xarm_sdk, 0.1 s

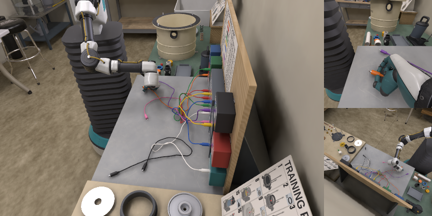R 279 -358 795, -44 31 -85, 58 82 0, 1, tips 17 34 106, 18 56 108, 6 44 65, -10 41 58, -22 41 53. Base. Camera 306 -1494 1583, 4 77 -64, 99 -10 -5
arm.set_servo_cartesian([278.6, -357.6, 794.6, -179.9, -32.3, 144.8])
arm.set_gripper_position(8)
arm.move_thumb(17.3, 34.2, 105.9)
arm.move_index(18.5, 56.3, 108.2)
arm.move_middle(6.5, 43.9, 64.5)
arm.move_ring(-9.8, 41.0, 57.8)
arm.move_little(-21.7, 40.9, 52.6)
base.move(0.0, 0.0, 0.0)

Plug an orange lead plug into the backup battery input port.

arm.set_servo_cartesian([297.2, -367.5, 849.8, -179.0, -32.1, 143.0])
arm.set_gripper_position(0)
arm.move_thumb(19.3, 48.2, 97.4)
arm.move_index(22.0, 39.3, 97.2)
arm.move_middle(6.5, 44.9, 62.6)
arm.move_ring(-9.9, 41.6, 56.7)
arm.move_little(-21.5, 41.4, 51.5)
base.move(0.1, 0.0, 0.0)
